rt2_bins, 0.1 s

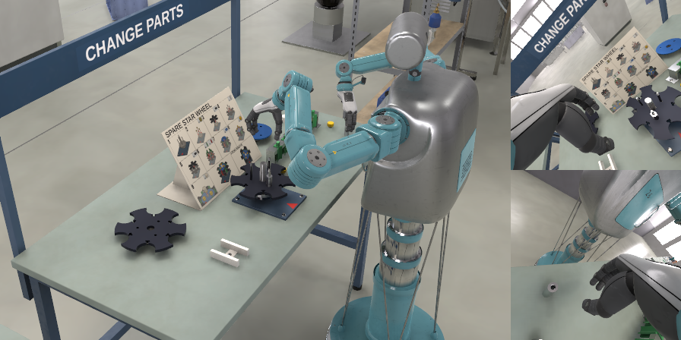R 358 -309 93, 1 0 -100, -57 82 0, 30, tips 15 25 124, 21 69 126, 4 70 125. L 400 303 346, 1 0 -100, -100 0 -1, 60, tips 15 -9 124, 21 -85 125, 4 -84 125. Base. Camera -443 1870 1348, 41 -73 -54, -87 -49 1

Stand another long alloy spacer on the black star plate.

0 119 117 121 129 128 152 175 128 128 128 128 128 128 128 128 128 128 128 128 128 128 128 94 128 128 128 128 128 128 128 128 128 128 128 128
